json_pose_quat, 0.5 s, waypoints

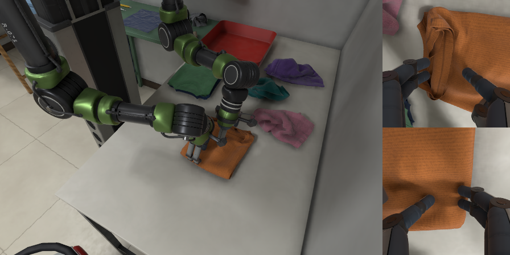R 390 -7 27, 0 0 -100, 12 -99 0, 35, tips 0 -27 145, 12 26 146, -12 25 146. L 424 110 60, -6 31 -95, 11 -94 -31, 50, tips 0 34 145, 12 -33 146, -12 -33 147. Base. Camera 636 -367 659, -41 51 -76, 78 62 0
{"right": {"position": [0.390, -0.007, 0.027], "rotation": [0.000, 0.998, 0.061, 0.001], "gripper": 0.035, "thumb": [0.000, -0.027, 0.145], "index": [0.012, 0.026, 0.146], "middle": [-0.012, 0.025, 0.146]}, "left": {"position": [0.424, 0.110, 0.060], "rotation": [0.157, -0.986, -0.061, 0.020], "gripper": 0.050, "thumb": [0.000, 0.034, 0.145], "index": [0.012, -0.033, 0.146], "middle": [-0.012, -0.033, 0.147]}, "base": [0.000, 0.000, 0.000]}

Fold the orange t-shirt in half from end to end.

{"right": {"position": [0.390, -0.008, 0.024], "gripper": 0.037, "index": [0.012, 0.026, 0.147], "middle": [-0.012, 0.027, 0.147]}, "left": {"position": [0.424, 0.109, 0.050]}}
